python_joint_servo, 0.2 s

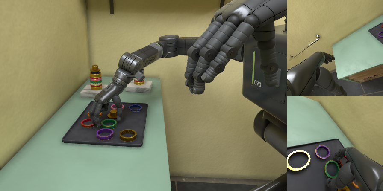R joints 92 46 -92 98 65 -50 40, 585 -146 806, -2 8 -100, 92 38 2, 65, tips 15 7 124, 24 87 126, 7 87 125, -10 41 66, -21 39 60. L joints 9 116 34 122 106 -75 45, 396 302 1092, 0 0 -100, -100 0 0, 96, tips 15 12 123, 21 -106 124, 4 -106 125, -13 -107 122, -28 -104 102. Torso joints 187. Base. Camera 562 578 1179, -13 -92 -36, -99 13 2
right.servo_j([1.614, 0.794, -1.601, 1.706, 1.141, -0.873, 0.690])
right.gripper.move(0.065)
right.move_thumb(0.015, 0.007, 0.124)
right.move_index(0.024, 0.087, 0.126)
right.move_middle(0.007, 0.087, 0.125)
right.move_ring(-0.010, 0.041, 0.066)
right.move_little(-0.021, 0.039, 0.060)
left.servo_j([0.165, 2.032, 0.601, 2.126, 1.843, -1.307, 0.792])
left.gripper.move(0.096)
left.move_thumb(0.015, 0.012, 0.123)
left.move_index(0.021, -0.106, 0.124)
left.move_middle(0.004, -0.106, 0.125)
left.move_ring(-0.013, -0.107, 0.122)
left.move_little(-0.028, -0.104, 0.102)
torso.move(0.187)
base.move(0.000, 0.000, 0.000)

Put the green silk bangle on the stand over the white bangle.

right.servo_j([1.599, 0.794, -1.604, 1.703, 1.126, -0.861, 0.694])
right.move_middle(0.006, 0.086, 0.125)
right.move_little(-0.021, 0.039, 0.059)
